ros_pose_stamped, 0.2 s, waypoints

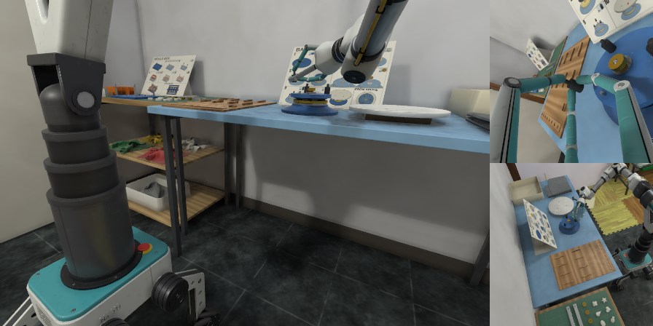R 556 -313 906, 58 77 -25, -13 -22 -97, 20, tips 0 -18 199, 12 9 200, -14 8 201. Base. Camera -247 -604 879, 81 49 -33, 52 -85 2
pose: {position: {x: 0.5564, y: -0.3125, z: 0.9058}, orientation: {x: -0.754, y: 0.240, z: -0.202, w: 0.577}}
gripper: {position: 0.0198}
thumb: {thumb_x: 0.0000, thumb_y: -0.0180, thumb_z: 0.1989}
index: {index_x: 0.0115, index_y: 0.0088, index_z: 0.2005}
middle: {middle_x: -0.0141, middle_y: 0.0085, middle_z: 0.2006}
base: {forward: 0.0000, left: 0.0000, turn_left: 0.000}

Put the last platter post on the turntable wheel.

pose: {position: {x: 0.5582, y: -0.3358, z: 0.8875}, orientation: {x: -0.744, y: 0.195, z: -0.174, w: 0.614}}
gripper: {position: 0.0048}
thumb: {thumb_x: 0.0000, thumb_y: -0.0170, thumb_z: 0.1982}
index: {index_x: 0.0004, index_y: 0.0072, index_z: 0.1971}
middle: {middle_x: -0.0018, middle_y: 0.0063, middle_z: 0.1968}
base: {forward: 0.0007, left: 0.0000, turn_left: 0.000}
